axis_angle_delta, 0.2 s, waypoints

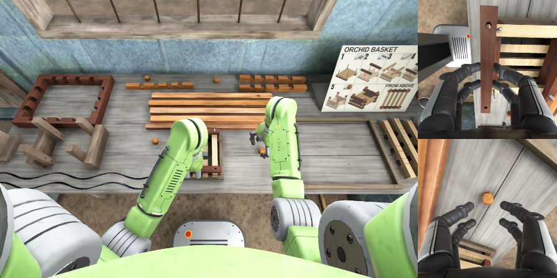R 450 -221 868, 0 0 -100, -87 -49 0, 46, tips 18 -31 147, 18 31 147, -18 31 147, -18 -31 147. L 335 54 928, 0 2 -100, 100 0 0, 15, tips 19 15 146, 18 -17 146, -18 -17 146, -18 14 146. Base. Head 0 62. Camera 97 -1 1604, 47 0 -88, 0 -100 0

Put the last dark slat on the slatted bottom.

right position: 0.0 0.0 0.0; gripper: 4.6; thumb: 0.0 0.1 0.0; index: 0.0 0.0 0.0; middle: 0.0 0.0 0.0; ring: 0.0 0.0 0.0
left position: 1.0 0.1 0.0; gripper: 0.1; thumb: 0.0 -2.6 -1.4; index: 0.0 3.8 -2.3; middle: 0.0 3.5 -2.0; ring: 0.0 -3.5 -2.1
base: 0.0 0.1 0.0
head: 0.0 -0.9
